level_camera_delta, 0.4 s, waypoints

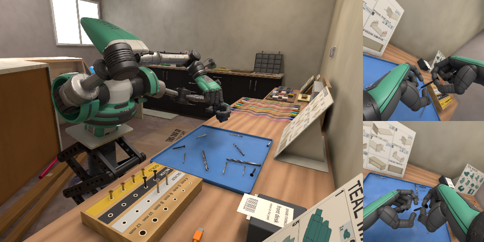R 143 236 893, 13 99 4, 60 -4 -80, 0, tips 17 35 106, 19 52 108, 7 44 67, -10 41 59, -22 41 54. L 145 264 897, -64 10 -76, -77 0 64, 11, tips 17 -28 106, 17 -65 108, 6 -43 72, -10 -41 61, -22 -39 56. Base. Camera 426, 1 32 95, 100 -4 0

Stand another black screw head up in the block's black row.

R486498480499501500500t501503499i500496498m500500500r500500500l500500501 L515499522501503497501t500501500i500500500m500500502r500500504l500501504 B500500500
